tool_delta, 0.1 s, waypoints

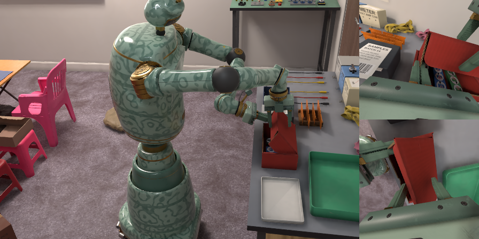R 348 887 1337, 10 99 -6, 98 -11 -19, 63. L 333 928 1435, 93 33 -17, -18 -1 -98, 2. Base. Camera 1030, -3 53 85, 100 6 0

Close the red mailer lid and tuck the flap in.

R500498502496500500488 L500500500499500499498 B500500500
